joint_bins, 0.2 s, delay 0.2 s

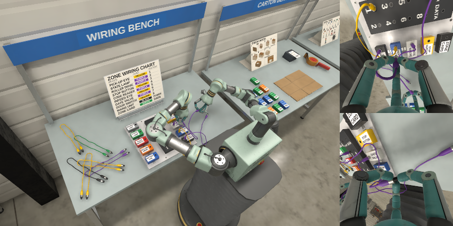R joints 67 36 -56 107 -124 107 -9, 481 -87 134, 0 48 -88, -77 -56 -30, 12, tips 0 -16 132, 10 6 131, -13 7 132. L joints 92 32 -79 110 -128 125 51, 454 121 182, 0 -1 -100, 96 29 0, 9, tips 0 11 147, 11 -7 146, -11 -7 147. Torso joints 372. Base. Camera -163 764 1332, 48 -42 -77, -58 -81 9

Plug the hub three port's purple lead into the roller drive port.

126 127 129 131 128 125 133 0 128 128 128 129 128 129 127 128 128 124 143 124 126 127 120 115 0 128 128 128 128 128 128 128 128 128 128 128 128 128
